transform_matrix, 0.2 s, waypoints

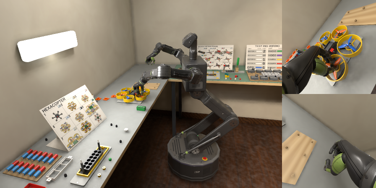R 398 -393 1010, 1 0 -100, 94 -34 1, 11, tips 17 29 106, 18 65 108, 6 44 74, -10 40 66, -21 39 59. L 487 71 887, 4 -4 -100, -74 67 -6, 21, tips 19 -26 126, 24 -62 125, 7 -62 125, -10 -40 66, -21 -39 60. Base. Camera 311 1711 1590, 9 -91 -39, -99 -7 -8
right matrix: 0.341 0.940 0.012 0.398 0.940 -0.341 0.004 -0.393 0.008 0.010 -1.000 1.010; gripper: 0.011; thumb: 0.017 0.029 0.106; index: 0.018 0.065 0.108; middle: 0.006 0.044 0.074; ring: -0.010 0.040 0.066; little: -0.021 0.039 0.059
left matrix: -0.674 -0.738 0.044 0.487 -0.739 0.673 -0.039 0.071 -0.001 -0.059 -0.998 0.887; gripper: 0.021; thumb: 0.019 -0.026 0.126; index: 0.024 -0.062 0.125; middle: 0.007 -0.062 0.125; ring: -0.010 -0.040 0.066; little: -0.021 -0.039 0.060
base: 0.000 0.000 0.000

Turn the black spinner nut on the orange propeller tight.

right matrix: 0.341 0.940 0.011 0.399 0.940 -0.341 0.004 -0.393 0.007 0.009 -1.000 1.009; gripper: 0.010; index: 0.017 0.065 0.108; middle: 0.006 0.044 0.073
left matrix: -0.674 -0.738 0.047 0.489 -0.739 0.673 -0.039 0.086 -0.003 -0.061 -0.998 0.886; gripper: 0.013; thumb: 0.013 -0.035 0.123; middle: 0.007 -0.061 0.125; little: -0.022 -0.039 0.059
